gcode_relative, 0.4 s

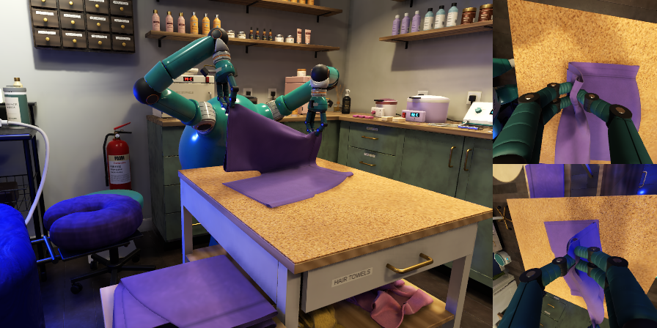R 432 -355 1047, 37 -7 -93, -90 20 -38, 0, tips 0 -7 143, 12 8 145, -12 7 145. L 497 53 928, -2 0 -100, 98 -20 -2, 2, tips 0 9 143, 12 -10 145, -12 -9 145. Base. Camera 1267 -1100 1102, -70 68 -22, 70 72 1

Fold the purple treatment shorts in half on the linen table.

T1 G91 G1 X41.2 Y-9.0 Z-16.7 A0.6 B3.8 C0.1 S0.0
T2 G91 G1 X21.5 Y-4.9 Z-5.2 A0.4 B1.9 C0.0 S0.0
